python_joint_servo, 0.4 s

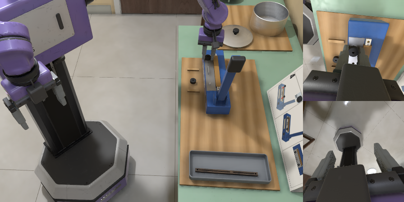R joints 170 25 32 117 -5 -82 65, 395 -154 371, 0 0 -100, 0 -100 0, 94. L joints 131 19 -38 105 44 -36 67, 366 535 88, -1 0 -100, 79 62 0, 24. Torso joints 759. Base. Camera 916 -249 957, -48 41 -78, 67 74 -3
right.servo_j([2.959, 0.438, 0.552, 2.049, -0.091, -1.433, 1.131])
right.gripper.move(0.094)
left.servo_j([2.287, 0.338, -0.668, 1.825, 0.765, -0.620, 1.171])
left.gripper.move(0.024)
torso.move(0.759)
base.move(0.000, 0.000, 0.000)

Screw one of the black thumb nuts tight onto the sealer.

right.servo_j([2.959, 0.437, 0.553, 2.049, -0.091, -1.433, 1.131])
left.servo_j([2.400, 0.483, -0.598, 1.822, 0.347, -0.554, 0.372])
left.gripper.move(0.000)
base.move(0.000, 0.000, 0.001)
